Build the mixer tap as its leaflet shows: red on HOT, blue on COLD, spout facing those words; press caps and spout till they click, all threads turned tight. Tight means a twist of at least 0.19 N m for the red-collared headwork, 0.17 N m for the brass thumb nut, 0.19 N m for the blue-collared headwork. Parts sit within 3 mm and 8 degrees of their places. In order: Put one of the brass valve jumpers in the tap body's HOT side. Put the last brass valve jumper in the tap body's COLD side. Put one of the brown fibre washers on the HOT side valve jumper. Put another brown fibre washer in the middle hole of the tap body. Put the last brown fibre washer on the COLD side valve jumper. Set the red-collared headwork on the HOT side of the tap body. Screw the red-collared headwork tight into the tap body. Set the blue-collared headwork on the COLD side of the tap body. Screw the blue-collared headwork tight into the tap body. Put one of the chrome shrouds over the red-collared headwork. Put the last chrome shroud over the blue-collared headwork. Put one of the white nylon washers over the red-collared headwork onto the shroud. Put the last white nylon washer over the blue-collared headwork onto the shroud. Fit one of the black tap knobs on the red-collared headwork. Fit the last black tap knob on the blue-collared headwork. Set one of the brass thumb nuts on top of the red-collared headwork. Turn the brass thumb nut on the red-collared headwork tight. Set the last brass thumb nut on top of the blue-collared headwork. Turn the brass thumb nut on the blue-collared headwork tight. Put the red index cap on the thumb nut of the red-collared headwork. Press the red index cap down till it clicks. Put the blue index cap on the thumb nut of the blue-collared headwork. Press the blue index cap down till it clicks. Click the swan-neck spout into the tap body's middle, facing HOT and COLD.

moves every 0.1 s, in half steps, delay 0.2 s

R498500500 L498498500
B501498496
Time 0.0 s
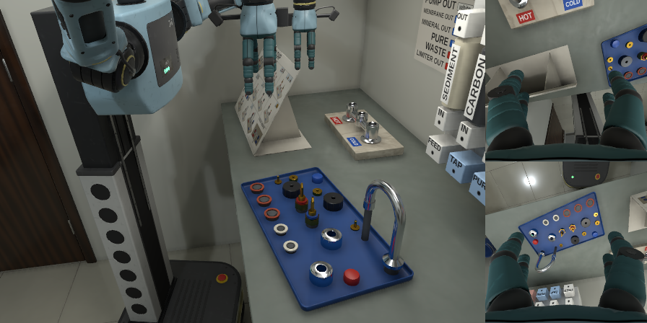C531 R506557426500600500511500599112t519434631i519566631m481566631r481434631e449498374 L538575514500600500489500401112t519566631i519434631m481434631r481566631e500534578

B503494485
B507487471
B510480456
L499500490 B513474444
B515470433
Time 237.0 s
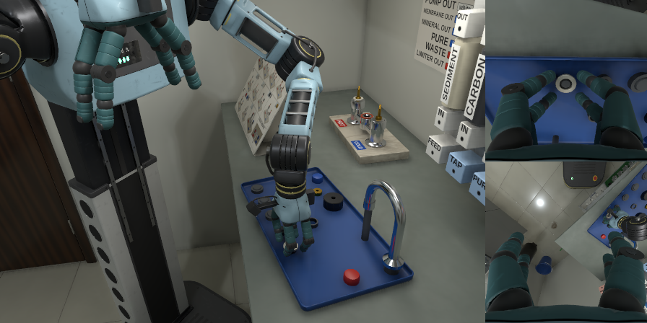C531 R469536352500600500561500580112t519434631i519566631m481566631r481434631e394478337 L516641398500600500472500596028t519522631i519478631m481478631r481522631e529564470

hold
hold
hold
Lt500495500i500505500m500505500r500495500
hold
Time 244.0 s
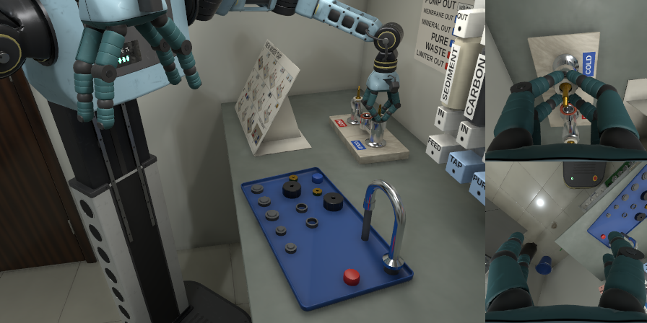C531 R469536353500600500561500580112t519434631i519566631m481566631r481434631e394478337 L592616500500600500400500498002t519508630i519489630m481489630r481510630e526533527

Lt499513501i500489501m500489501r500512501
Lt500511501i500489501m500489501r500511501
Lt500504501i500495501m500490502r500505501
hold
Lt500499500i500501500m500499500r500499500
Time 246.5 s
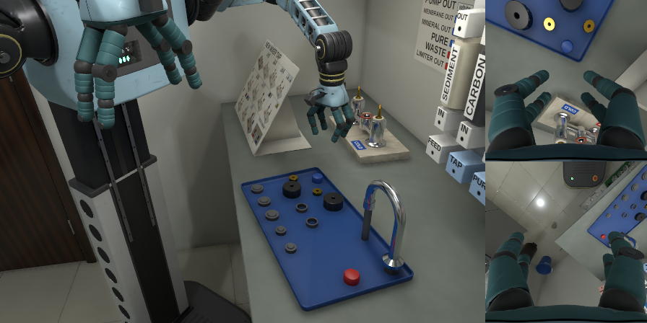C531 R469536353500600500561500580112t519434631i519566631m481566631r481434631e394478337 L547613467501600501440500580046t518531631i519469631m481469631r481531631e520526533

L392580424499548502500
L413576439499534502500
L434566455
L457544474498508499500
L477524487
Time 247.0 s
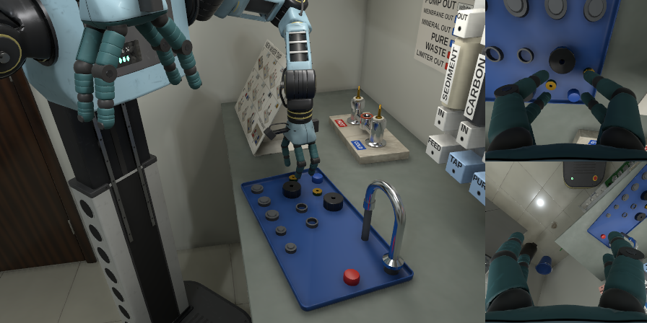C531 R469536353500600500561500580112t519434631i519566631m481566631r481434631e394478337 L526629452500600500470499595046t518531631i519469631m481469631r481531631e527541523

hold
hold
hold
hold
hold
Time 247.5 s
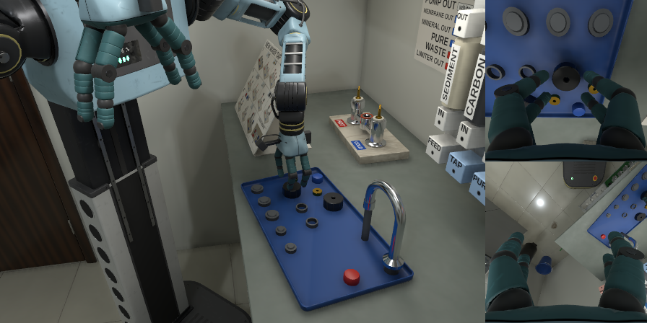C531 R469536353500600500561500580112t519434631i519566631m481566631r481434631e394478337 L523633450500600500472500596046t518531631i519469631m481469631r481531631e528547519

hold
L499498502
hold
hold
L499500502
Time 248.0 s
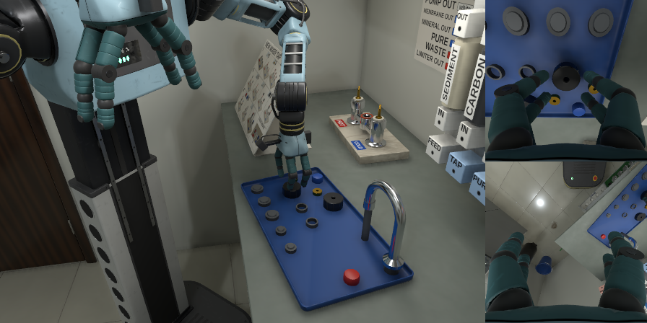C531 R469536353500600500561500580112t519434631i519566631m481566631r481434631e394478337 L523633450500600500472500596046t518531631i519469631m481469631r481531631e528546519

hold
hold
hold
L496516501
L496532501502502501500
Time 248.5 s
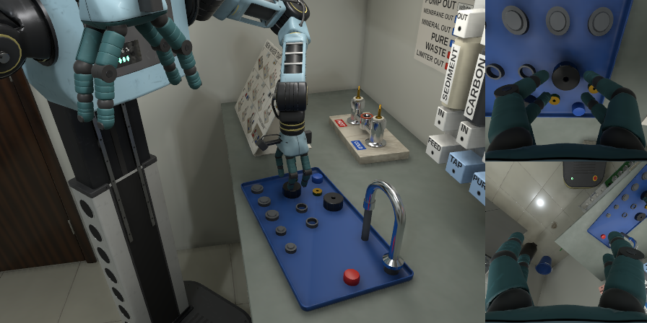C531 R469536353500600500561500580112t519434631i519566631m481566631r481434631e394478337 L523633450500600500472500596046t518531631i519469631m481469631r481531631e528546519

L496542499
L496538499
L498530499
L498522501
L498514501
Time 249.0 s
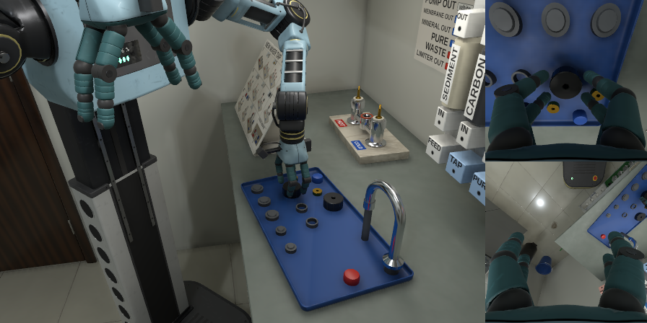C531 R469536353500600500561500580112t519434631i519566631m481566631r481434631e394478337 L523640450499600501473499596046t518531631i519469631m481469631r481531631e528549517

hold
hold
hold
hold
Lt500488500i500512500m500512500r500488500
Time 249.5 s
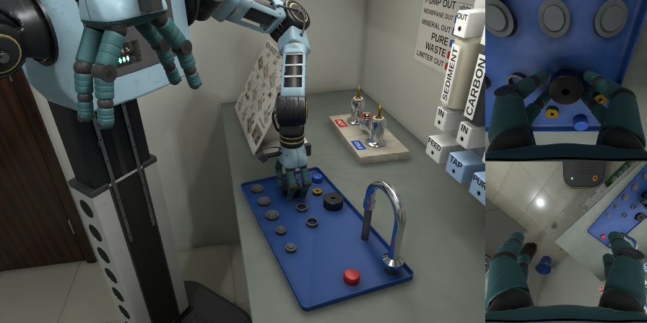C531 R469536353500600500561500580112t519434631i519566631m481566631r481434631e394478337 L523642450500600501473499596046t518531631i519469631m481469631r481531631e527551517

hold
Lt500498499i500503499m500503499r500497499
Lt500496498i500508497m500509497r500492497
Lt500490497i500516495m500516495r500485495
Lt500487496i500519494m500519494r500481494
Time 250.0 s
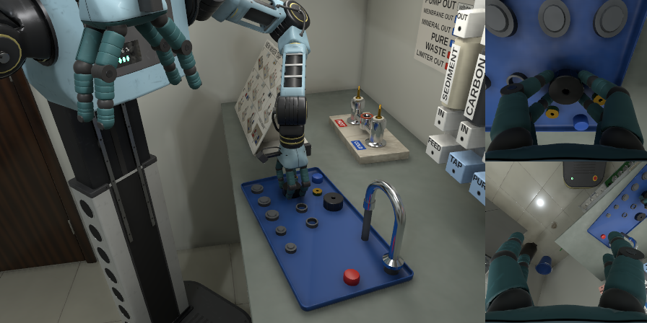C531 R469536353500600500561500580112t519434631i519566631m481566631r481434631e394478337 L523642450500600501473499596033t519525631i519475631m481475631r481524631e527551517

L501488504498494499500t500490498i500514496m500515496r500486496
L504468509498486499500
L519448530500460500500
L540436559500422500500t500491497m500515495
L561432585500388500500t500490497i500515495m500516495r500485495
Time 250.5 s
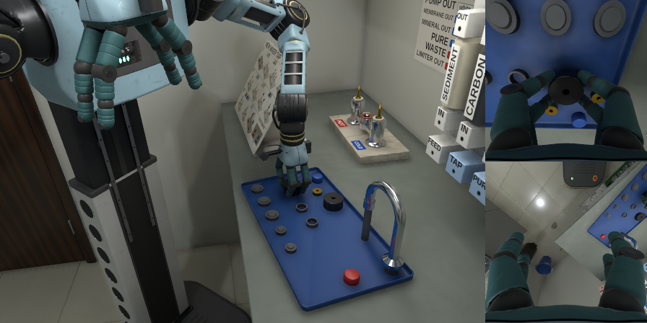C531 R469536353500600500561500580112t519434631i519566631m481566631r481434631e394478337 L523640450500600500469500595029t519523631i519478630m481477631r481522630e527550518

L574432606500366500500t500489496i500517494m500518493r500483494
L585434621502360501500
L591434629502358501500m500518494
L596434634502366499500
L599434637502374499500
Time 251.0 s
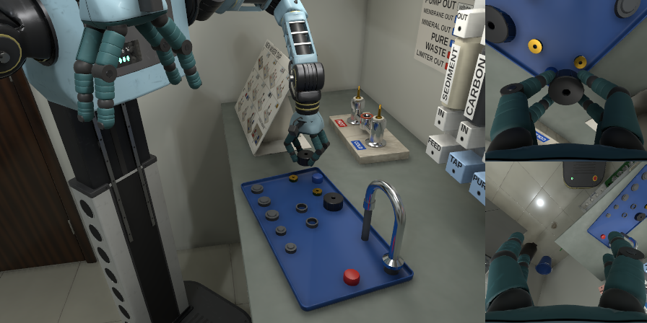C531 R469536353500600500561500580112t519434631i519566631m481566631r481434631e394478337 L536627468499600500412499547028t519522630i519478630m481478630r481522630e522533530

L598436639501392498500
L600436640501410498500
L600438640501432498500e464460517
L600440642501456498500e473480513
L600444642500474500500
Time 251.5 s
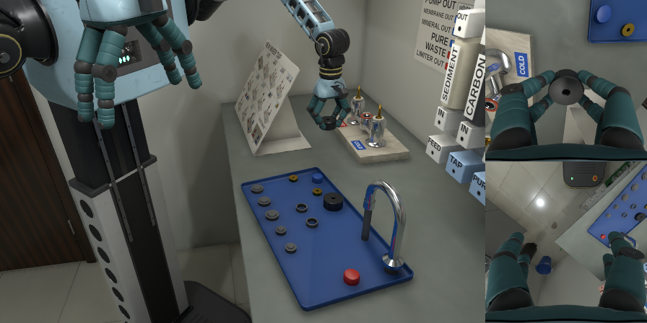C531 R469536353500600500561500580112t519434631i519566631m481566631r481434631e394478337 L555615495499600500404499471028t519522630i519478630m481478630r481522630e512515538

L599446644
L600450642
L597454637
L586466623
L571482603
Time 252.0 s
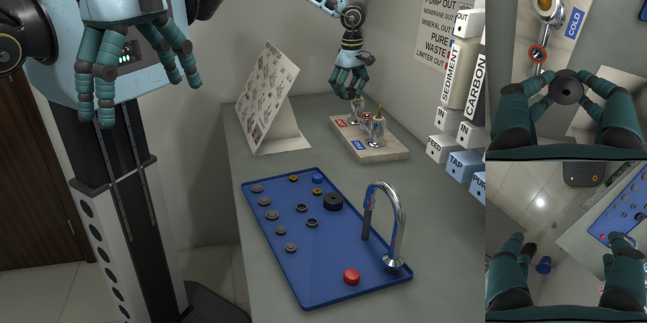C531 R469536353500600500561500580112t519434631i519566631m481566631r481434631e394478337 L575604523499600499410499456028t519522630i519478630m481478630r481522630e509513540

L550494574
L528500543
hold
hold
hold
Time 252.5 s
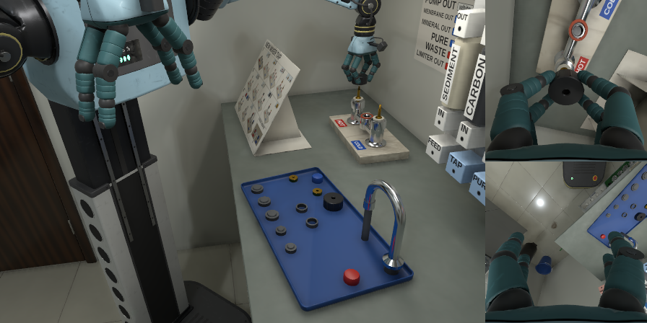C531 R469536353500600500561500580112t519434631i519566631m481566631r481434631e394478337 L588601540499600499410499456028t519522630i519478630m481478630r481522630e516520537

hold
hold
hold
hold
hold
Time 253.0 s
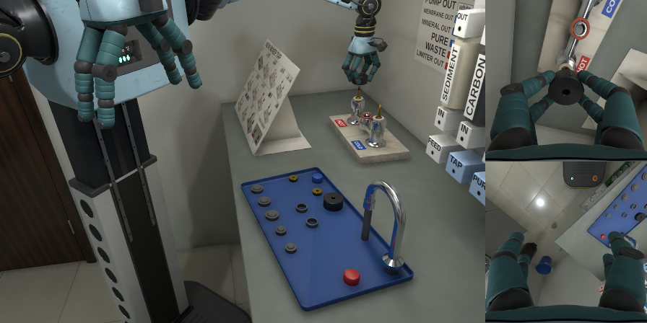C531 R469536353500600500561500580112t519434631i519566631m481566631r481434631e394478337 L588601541499600500410499456028t519522630i519478630m481478630r481522630e516520536

L496496499
hold
hold
L496512499501500498500
L496524499
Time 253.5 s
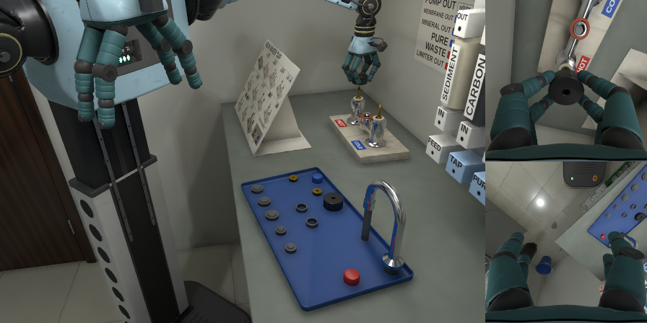C531 R469536353500600500561500580112t519434631i519566631m481566631r481434631e394478337 L588601541499600500410499456028t519522630i519478630m481478630r481522630e516520536

L496532499t499490497i501517494m501518494r501483495
L496528499i501517494m501518494r501483495
L496522499i501517494m501518494r501483495
L498516499i501517494m501518494r501484494
L498510499i501517494m501518494r501484494
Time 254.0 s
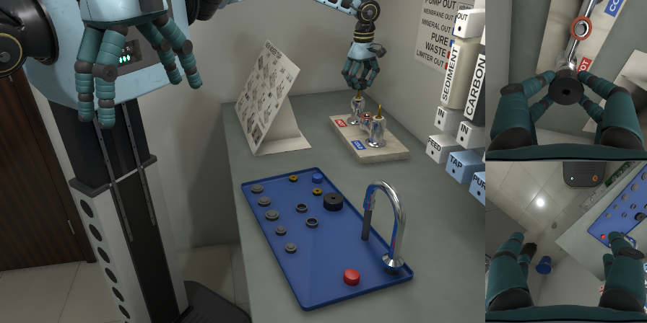C531 R469536353500600500561500580112t519434631i519566631m481566631r481434631e394478337 L588606541500600500410500456028t519523630i519478630m481478631r481522630e517521536

L498508499i501517494m501518494r501484494
Lt499491498i501514496m501515495r501487496
Lt499493499i501511497m501512497r501490497
Li501511497m501512497r501490497
Li501511497m501512496r501489497
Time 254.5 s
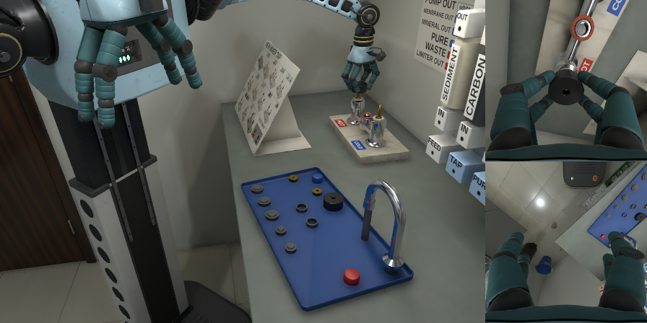C531 R469536353500600500561500580112t519434631i519566631m481566631r481434631e394478337 L588608541500600500410500456029t518523630i519478630m481478631r481522630e518522535

Li501511497m501512496r501489497
Li501511497m501512496r501489497
L496500499i501511497m501512496r501489497
L496508499i501511497m501512496r501489497
L496518499i501511497m501512496r501489497
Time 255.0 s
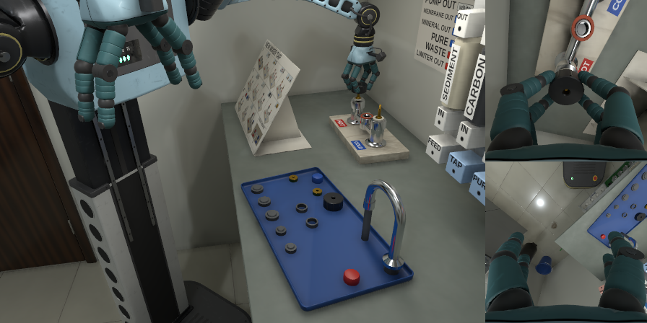C531 R469536353500600500561500580112t519434631i519566631m481566631r481434631e394478337 L588608541500600500410500456029t518523631i519478630m481477631r481522631e518522535

L496522499i501511497m501512497r501489497
L498520499i501511497m501512497r501489497
L498514499i501511497m501512497r501489497
L498510499i501511497m501512496r501489497
L496506499i501511497m501512496r501489497
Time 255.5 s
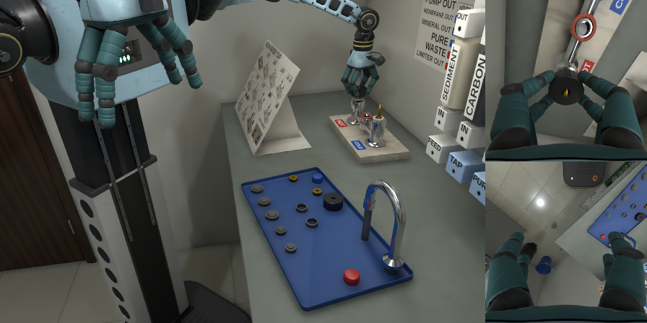C531 R469536353500600500561500580112t519434631i519566631m481566631r481434631e394478337 L588612541500600500410500456029t518523631i519478630m481477631r481522631e518524535

L496502499501500498500i501511497m501512496r501489497
hold
hold
hold
Lt500494499i501509498m501509498r501492498
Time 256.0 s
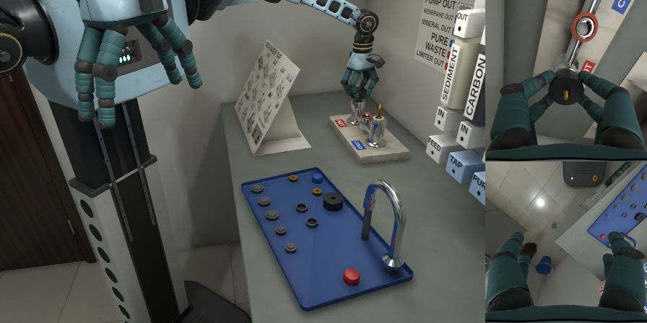C531 R469536353500600500561500580112t519434631i519566631m481566631r481434631e394478337 L588613541500600500410500456029t518523631i519478630m481477631r481522631e519524534

Lt500498499i500503499m500503499r500497499
Lt500501500i500499500m500499500r500501500
Lt500503500i500497500m500497500r500503500
Lt500505500i500495500m500495500r500505500
Lt500508500i500492500m500493500r500508500
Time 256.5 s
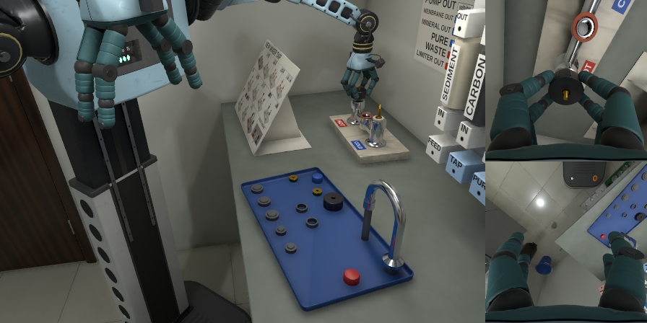C531 R469536353500600500561500580112t519434631i519566631m481566631r481434631e394478337 L588613541501600500410501456032t518524631i519476631m481476631r481523631e519524534

Lt500506500i500494500
Lt500503500
L498492499
L496466499
L492434490500504500500
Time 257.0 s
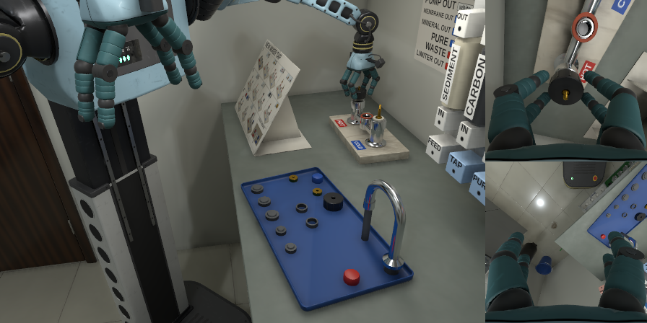C531 R469536353500600500561500580112t519434631i519566631m481566631r481434631e394478337 L588613540501600500410501456046t518532631i519469631m481469631r481531631e519524534

L478418452500522500500
L459422408500544500500
L444448366500562500500e465462521
L434478343500572500500
L430504331499576502500
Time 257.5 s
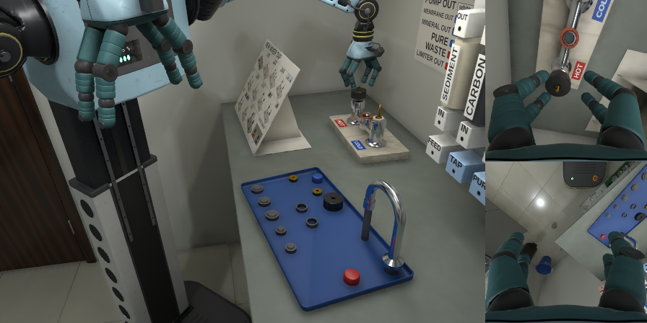C531 R469536353500600500561500580112t519434631i519566631m481566631r481434631e394478337 L585602533501600500405501468047t518532631i519469631m481469631r481531631e514518537

L431522329499578502500
L429534329499576502500
L429542331498576501500
L429546331498574501500
L430550333498572501500
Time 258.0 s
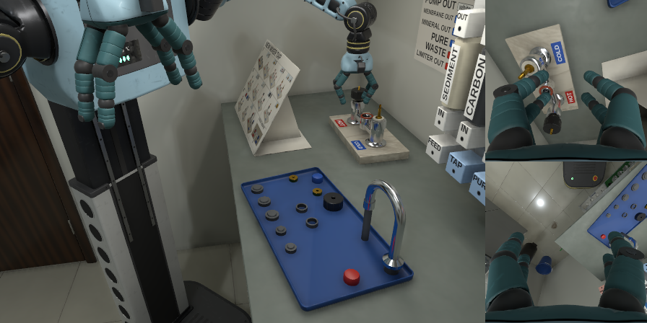C531 R469536353500600500561500580112t519434631i519566631m481566631r481434631e394478337 L572604500501600501402501518047t518532631i519469631m481469631r481531631e513516538

L430554333498570501500
L432556334498568499500
L433560336498564499500
L433562338498562499500
L435566345498556499500e547598399
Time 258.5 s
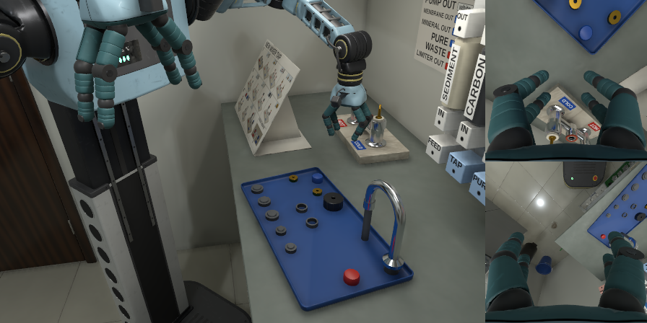C531 R469536353500600500561500580112t519434631i519566631m481566631r481434631e394478337 L560614468500600500421500562047t518532631i519469631m481469631r481531631e523529530

L439568354498548499500
L449566378498534499500
L460558406498520499500
L474540443
L485522473
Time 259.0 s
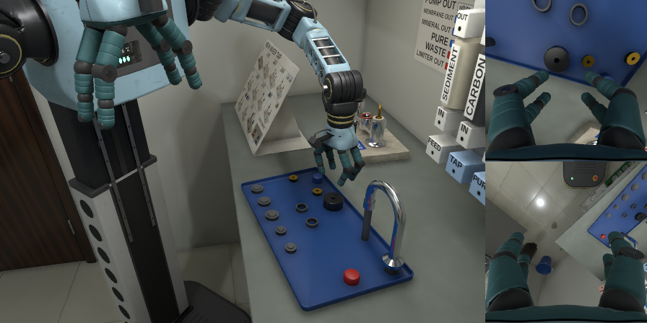C531 R469536352500600500561500580112t519434631i519566631m481566631r481434631e394478337 L548628439500600500446500584047t518532631i519469631m481469631r481531631e531548512

hold
hold
hold
hold
hold
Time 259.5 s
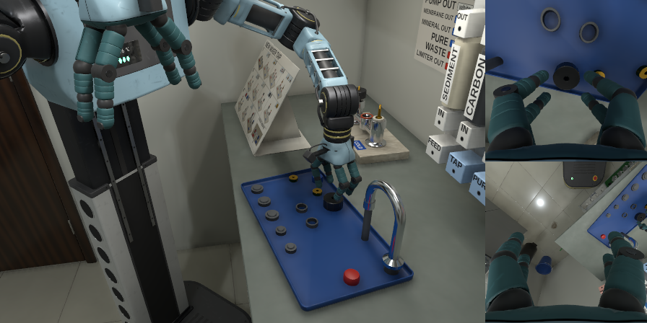C531 R469536353500600500561500580112t519434631i519566631m481566631r481434631e394478337 L546632434500600499448501586047t518532631i519469631m481469631r481531631e532553506

hold
hold
L499498502
hold
hold
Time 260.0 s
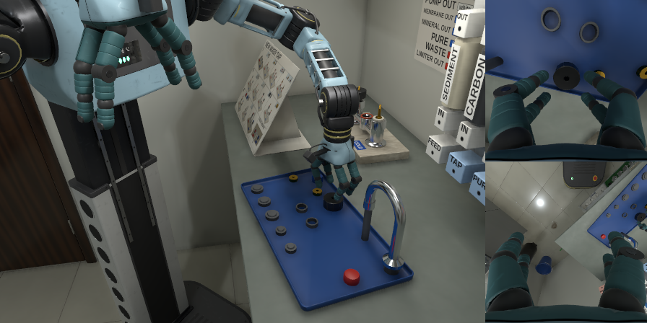C531 R469536353500600500561500580112t519434631i519566631m481566631r481434631e394478337 L546632434500600499448501585047t518532631i519469631m481469631r481531631e532553506

L499516502502500501500
L501534502
L499544504
L499540504
L498532501
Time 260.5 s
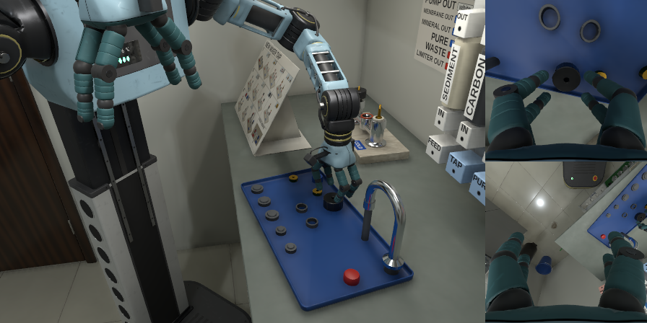C531 R469536353500600500561500580112t519434631i519566631m481566631r481434631e394478337 L547635434500600500448500586047t518532631i519469631m481469631r481531631e532553505

L498522501
L498514499
hold
hold
hold
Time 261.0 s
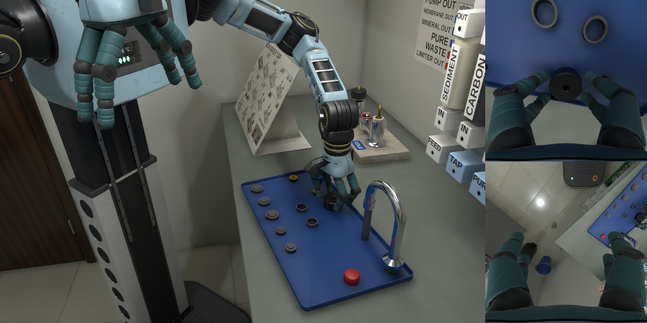C531 R469536353500600500561500580112t519434631i519566631m481566631r481434631e394478337 L547640434500600500448500586047t518532631i519469631m481469631r481531631e531556503

hold
Lt500488500i500511500m500511500r500489500
hold
Lt500492500i500508500m500508500r500492500
Lt500499499i500504499m500504499r500497499
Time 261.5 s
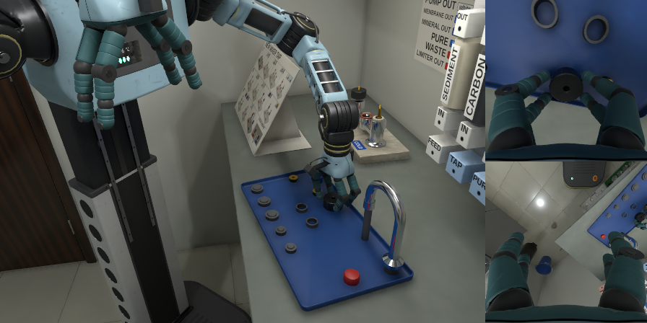C531 R469536353500600500561500580112t519434631i519566631m481566631r481434631e394478337 L547640434500600500448500586037t518526631i519473631m481473631r481527631e531556503

Lt500495498i500510497m500510497r500492498
Lt500491497i500515495m500515495r500486496
L499486504t500493498i500511497m500510497r500490497
L501466504
L513438522500490500500i500509497
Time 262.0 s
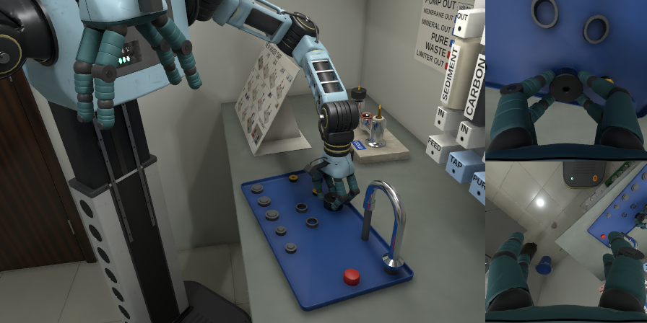C531 R469536353500600500561500580112t519434631i519566631m481566631r481434631e394478337 L547640434500600500448500586029t518523630i519477630m481477630r481522631e531556503

L532414548500476500500t500494498
L553400579500458500500t500493498i500511497m500510497r500490497
L569398604500446500500t500492497i500513496m500513496r500488496
L581404620502438501500t500491497i500515495m500515495r500486495
L587410628502434501500t500490497i500516495m500516495r500485495
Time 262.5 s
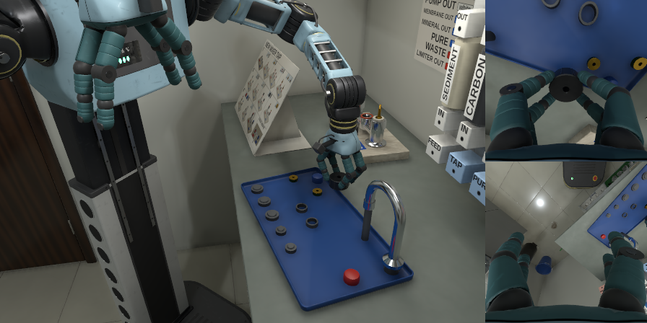C531 R469537352500600500561500580112t519434631i519566631m481566631r481434631e394478337 L552627442500600500437500578029t519523630i519477630m481477630r481522630e532549510

L590418631502434501500
L592422633500432500500
L593428636500434500500
L593432638500434500500
L593438638502438499500
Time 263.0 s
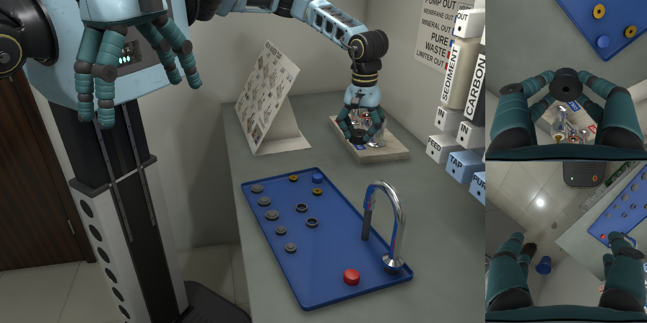C531 R469536353500600500561500580112t519434631i519566631m481566631r481434631e394478337 L569610467499600500410500543029t519522630i519477630m481477630r481522630e527535525

L591444635502442499500
L582460622502452499500t500493498i500513496m500512496r500488496
L569478602501466498500t500492498i500515495m500515495r500486495
L548492574501480498500t500491498i500516495r500485495
L526498542
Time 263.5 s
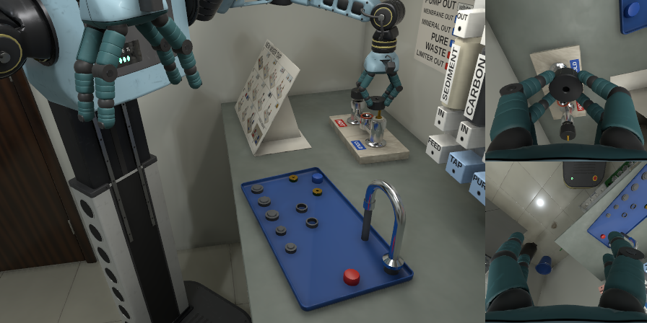C531 R469536353500600500561500580112t519434631i519566631m481566631r481434631e394478337 L587600493499600500400499505029t519522630i519477630m481477630r481522630e523527530

hold
Lt499493498i500513496m500513496r500488496
Lt499495498i500510497m500509497r500491497
hold
hold
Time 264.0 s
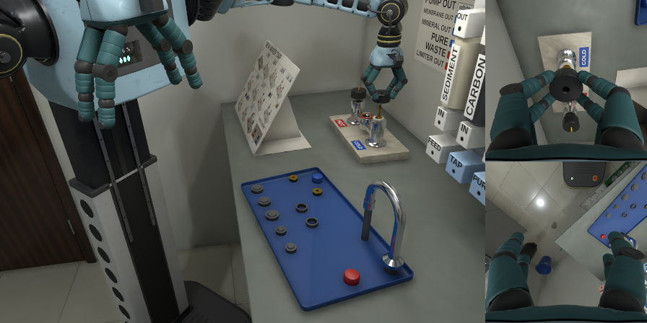C531 R469536353500600500561500580112t519434631i519566631m481566631r481434631e394478337 L592600500500600500400500499029t519523630i519477630m481477630r481522630e523528530

Lt500494499i500509497
hold
L497498497
hold
hold
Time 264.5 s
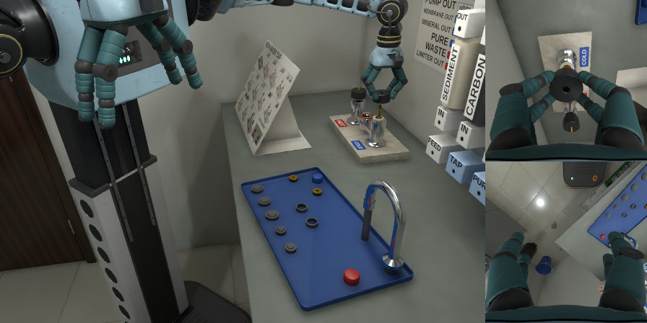C531 R469536353500600500561500580112t519434631i519566631m481566631r481434631e394478337 L592600500500600500400500499029t518523630i519477630m481477630r481522630e523528530

L495502496500498500500
L495508496
L495516496
L494522498
L496524499
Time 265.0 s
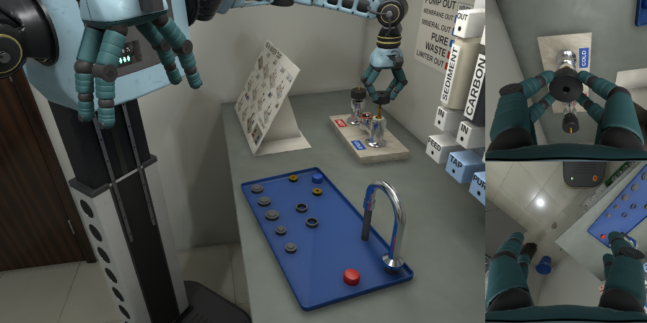C531 R469536353500600500561500580112t519434631i519566631m481566631r481434631e394478337 L592600500500600500400500498029t518523630i519477630m481477630r481522630e524528530

L496524499
L496520499
L496516501
L498512499
L498508499
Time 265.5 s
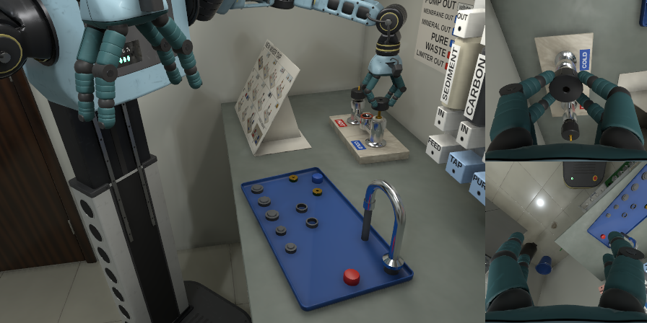C531 R469536353500600500561500580112t519434631i519566631m481566631r481434631e394478337 L592605499500600500400500498029t518523630i519477630m481477630r481522630e524530529

Lt500493498i500512497m500512497r500489497
Lt500492498i500514496m500514496r500487496
Lt500491497i500516495m500516495r500485495
hold
hold
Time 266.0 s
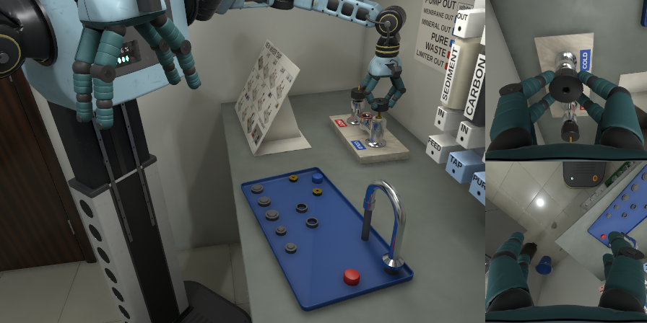C531 R469536353500600500561500580112t519434631i519566631m481566631r481434631e394478337 L592606499500600500400500498029t519523630i519478630m481478630r481522630e524530529

L500502500
L500500500
hold
L499500502
L497500503
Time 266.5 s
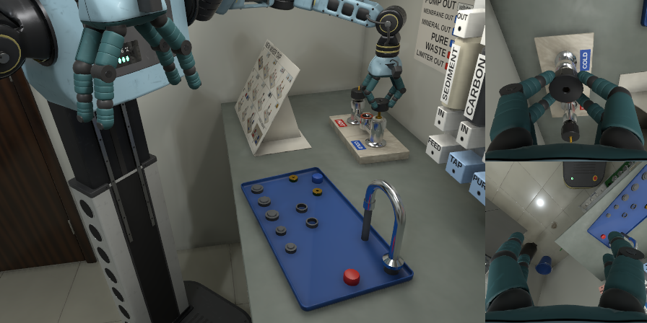C531 R469537353500600500561500580112t519434631i519566631m481566631r481434631e394478337 L592606499500600500400500498028t519523630i519478630m481478630r481522630e524530529

hold
L494500500
hold
L492500498
hold
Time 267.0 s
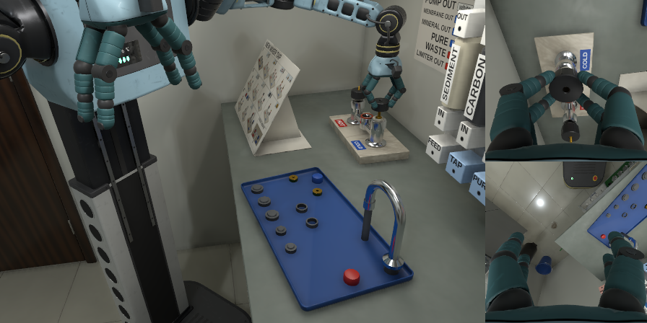C531 R469536353500600500561500580112t519434631i519566631m481566631r481434631e394478337 L592606500500600500400500498028t519523630i519478630m481478630r481522630e524530529

L495500496
L497500495
L499500496
hold
L499500498
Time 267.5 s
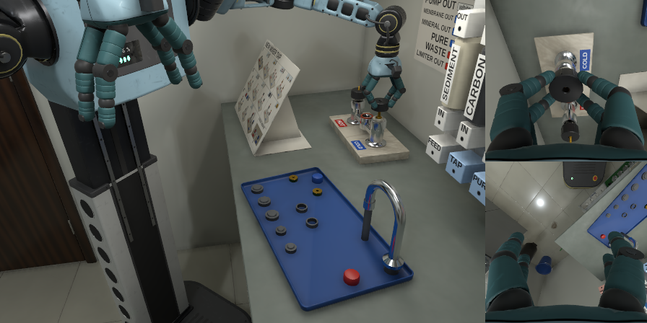C531 R469536353500600500561500580112t519434631i519566631m481566631r481434631e394478337 L592606499500600500400500498028t519522630i519478630m481478630r481522630e524530529

L498500499
L498502499
hold
L498504499
L498506499
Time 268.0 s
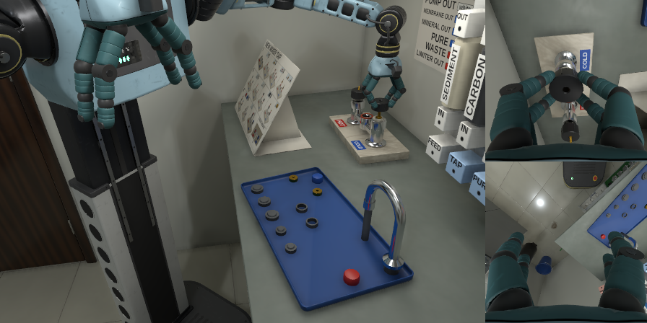C531 R469536353500600500561500580112t519434631i519566631m481566631r481434631e394478337 L592606500500600500400500498028t519523630i519478630m481478630r481522630e524530529

hold
hold
hold
L501502498
L502500499
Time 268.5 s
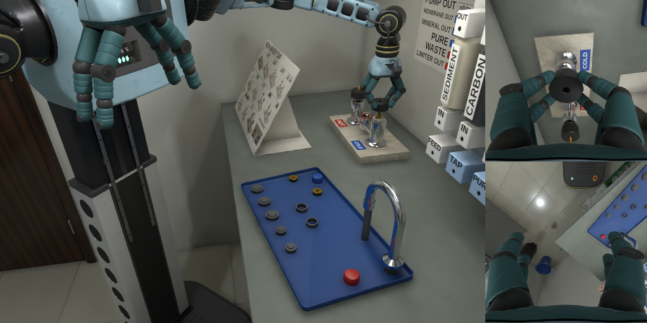C531 R469536353500600500561500580112t519434631i519566631m481566631r481434631e394478337 L592606500500600500400500498028t519523630i519478630m481478630r481522630e524530529

L502500501
L501500502
L497500503
L495500505
L491500502
